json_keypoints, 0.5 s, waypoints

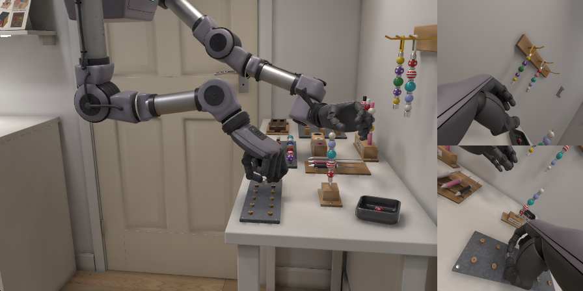R 431 -280 24, 0 0 -100, 97 -25 0, 1, tips 15 34 108, 22 56 110, 5 44 66, -12 41 59, -27 39 54. L 619 -186 142, 0 -98 -19, -95 6 -29, 21, tips 15 -29 125, 22 -65 126, 5 -65 125, -12 -65 122, -32 -65 109. Base. Camera 481 -1140 338, -17 95 -25, 99 17 -2
{"right": {"points": [431.6, -279.2, 144.1, 421.5, -276.9, 24.1, 441.5, -282.1, 24.1], "thumb": [15.0, 34.2, 108.3], "index": [21.7, 56.0, 109.6], "middle": [5.0, 43.8, 66.3], "ring": [-11.6, 41.3, 59.5], "little": [-27.4, 38.8, 54.1]}, "left": {"points": [619.7, -68.3, 165.0, 599.9, -184.8, 135.8, 638.8, -187.3, 147.7], "thumb": [15.3, -29.0, 124.7], "index": [22.0, -64.8, 125.5], "middle": [5.0, -64.7, 125.4], "ring": [-12.4, -65.1, 121.8], "little": [-31.9, -65.2, 109.3]}, "base": [0.0, 0.0, 0.000]}

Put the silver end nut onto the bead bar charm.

{"right": {"points": [470.3, -292.9, 215.8, 460.9, -293.3, 95.8, 480.9, -293.2, 95.8], "thumb": [16.4, 37.6, 107.2], "index": [21.7, 52.6, 108.5], "middle": [5.0, 44.3, 66.4], "ring": [-11.4, 40.2, 60.9], "little": [-27.2, 38.8, 54.1]}, "left": {"points": [619.7, -68.4, 165.0, 600.1, -184.9, 135.9, 638.7, -187.3, 147.7], "thumb": [15.3, -29.9, 124.2], "index": [22.4, -64.0, 125.8], "middle": [5.0, -64.8, 125.4], "ring": [-12.6, -65.1, 121.8], "little": [-31.8, -65.5, 109.3]}}
